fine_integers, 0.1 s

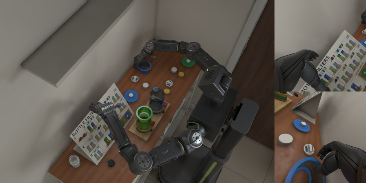R 648 -228 69, 0 0 -100, 50 86 0, 25, tips 13 21 104, 20 59 105, 5 58 105, -8 34 56, -18 33 50. L 563 318 332, 0 0 -100, -96 29 0, 81, tips 13 19 99, 18 -98 99, 3 -98 101, -11 -98 98, -23 -94 81. Base. Camera 21 826 1704, 28 -45 -85, -85 -53 0
64761,-22802,6949,-8206,-30302,26,2452,1273,2143,10400,2003,5882,10530,510,5828,10498,-842,3370,5566,-1804,3267,4954,56321,31800,33233,-18701,25233,-18,8060,1267,1905,9886,1791,-9754,9939,312,-9839,10053,-1075,-9820,9764,-2320,-9376,8147,0,0,0

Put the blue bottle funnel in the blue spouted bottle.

64831,-22843,5662,-8224,-30326,35,2550,1277,2046,10414,2024,5812,10530,512,5847,10493,-845,3376,5610,-1782,3269,4959,56342,31790,33229,-18704,25236,-25,8060,1262,1895,9909,1788,-9835,9867,317,-9807,10058,-1071,-9745,9813,-2325,-9576,7973,-7,4,2
